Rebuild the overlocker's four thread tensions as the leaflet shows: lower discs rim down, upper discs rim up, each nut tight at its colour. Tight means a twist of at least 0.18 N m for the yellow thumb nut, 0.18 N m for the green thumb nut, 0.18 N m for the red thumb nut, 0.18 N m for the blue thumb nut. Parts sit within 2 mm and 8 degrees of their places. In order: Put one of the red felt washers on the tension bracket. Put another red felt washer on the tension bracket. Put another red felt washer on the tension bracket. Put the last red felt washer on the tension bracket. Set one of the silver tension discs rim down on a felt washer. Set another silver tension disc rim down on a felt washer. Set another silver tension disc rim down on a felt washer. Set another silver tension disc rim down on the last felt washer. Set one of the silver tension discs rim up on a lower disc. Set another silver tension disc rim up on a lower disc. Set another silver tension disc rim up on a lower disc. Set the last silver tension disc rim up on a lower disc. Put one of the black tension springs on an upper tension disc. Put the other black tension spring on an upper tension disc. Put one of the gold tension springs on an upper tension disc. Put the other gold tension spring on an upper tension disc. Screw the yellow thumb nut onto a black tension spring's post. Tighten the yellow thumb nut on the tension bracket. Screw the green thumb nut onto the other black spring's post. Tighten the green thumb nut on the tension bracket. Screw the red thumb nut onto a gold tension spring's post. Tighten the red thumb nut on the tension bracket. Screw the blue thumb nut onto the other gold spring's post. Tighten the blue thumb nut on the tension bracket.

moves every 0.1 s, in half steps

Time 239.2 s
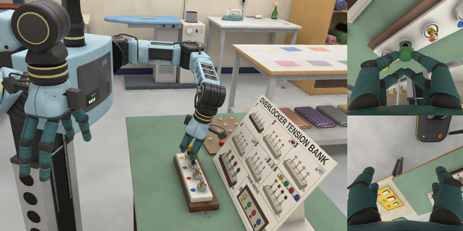C526 R450579371500600500528500596112t519434631i519566631m481566631r481434631e377544377 L518641472478597513450500413019t519518631i519483631m481494627r481505627e518578541

L512498516500660500500e502486462
L513500514500660500500
L516500510502660499500
L518500505502660499500
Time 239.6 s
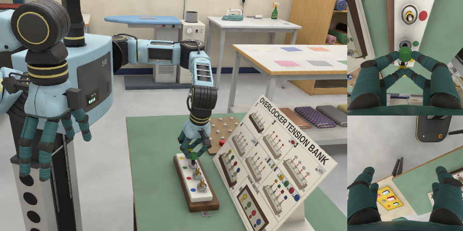C526 R450579371500600500528500596112t519434631i519566631m481566631r481434631e377544377 L521641474496597525402500482019t519518631i519483631m481494627r481505627e518576536

L519500502502660499500
L517500499502660499500
L515500495502660499500
L514500491502660499500
